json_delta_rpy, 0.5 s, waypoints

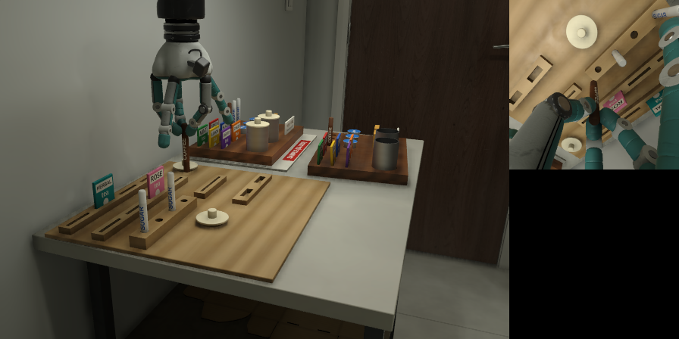R 699 150 965, 0 0 -100, 99 -15 0, 8, tips 0 -10 146, 96 -31 142, 7 10 146, -8 10 146, -94 -31 143. Base. Camera 292 881 1174, 33 -88 -33, -93 -36 1

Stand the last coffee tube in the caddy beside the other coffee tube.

{"arm": {"position": {"x": -34.6, "y": -109.8, "z": 56.1}, "rotation": {"roll": -0.1, "pitch": 0.5, "yaw": 0.5}, "grip": 0.00, "thumb": {"thumb_x": 0.0, "thumb_y": 7.5, "thumb_z": -4.3}, "index": {"index_x": -5.0, "index_y": 1.5, "index_z": 2.0}, "middle": {"middle_x": -5.0, "middle_y": -5.0, "middle_z": -3.0}, "ring": {"ring_x": 3.2, "ring_y": -4.3, "ring_z": -3.1}, "little": {"little_x": 0.9, "little_y": 0.3, "little_z": 0.5}}}
